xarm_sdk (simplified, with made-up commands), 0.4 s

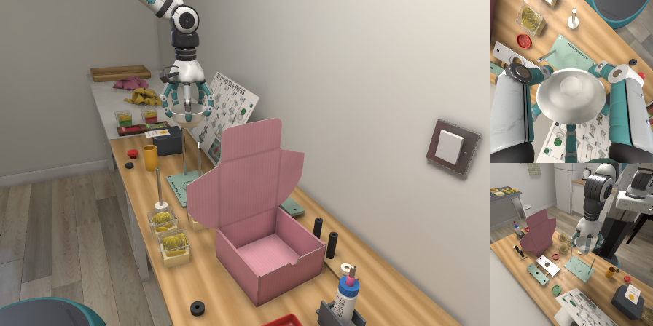R 608 -230 271, 0 0 -100, 58 82 0, 97, tips 0 -58 146, 53 -18 146, 33 45 146, -33 45 147, -53 -18 146. Base. Camera 45 -1046 606, 62 63 -46, 72 -69 3
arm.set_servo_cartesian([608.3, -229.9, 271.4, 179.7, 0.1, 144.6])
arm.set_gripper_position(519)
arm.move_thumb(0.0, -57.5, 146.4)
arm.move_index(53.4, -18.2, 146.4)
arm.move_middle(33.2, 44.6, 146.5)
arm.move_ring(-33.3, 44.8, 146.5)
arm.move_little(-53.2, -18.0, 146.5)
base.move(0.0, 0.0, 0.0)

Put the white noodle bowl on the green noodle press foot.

arm.set_servo_cartesian([605.7, -234.8, 263.6, 180.2, 0.0, 144.3])
arm.set_gripper_position(439)
arm.move_thumb(0.0, -49.6, 145.8)
arm.move_index(35.4, -10.5, 143.5)
arm.move_middle(22.4, 29.9, 143.6)
arm.move_ring(-21.6, 30.3, 143.6)
arm.move_little(-34.8, -11.0, 143.5)
